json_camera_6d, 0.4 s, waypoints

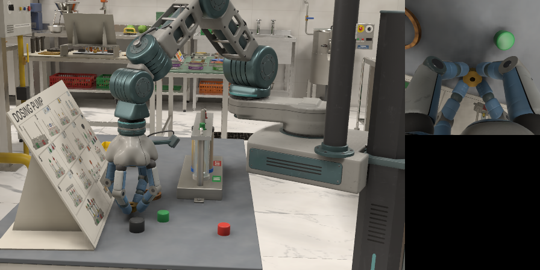R -155 150 1190, -3 97 23, -37 21 -90, 23, tips 0 -21 157, 21 0 157, 0 21 157, -22 0 157. Base. Camera 463, 3 -97 -24
{"arm": {"position": [-0.155, 0.150, 1.190], "rotation": [0.928, 0.111, -0.356, -0.372, 0.208, -0.905], "gripper": 0.023, "thumb": [0.000, -0.021, 0.157], "index": [0.021, 0.000, 0.157], "middle": [0.000, 0.021, 0.157], "ring": [-0.022, 0.000, 0.157]}, "base": [0.000, 0.000, 0.000]}

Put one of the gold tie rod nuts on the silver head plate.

{"arm": {"position": [-0.134, 0.044, 1.183], "rotation": [0.997, 0.043, -0.067, -0.075, 0.230, -0.970], "gripper": 0.009, "thumb": [0.000, -0.009, 0.152], "index": [0.003, 0.000, 0.148], "middle": [0.000, 0.003, 0.148], "ring": [-0.004, 0.000, 0.148]}, "base": [0.000, 0.000, 0.000]}
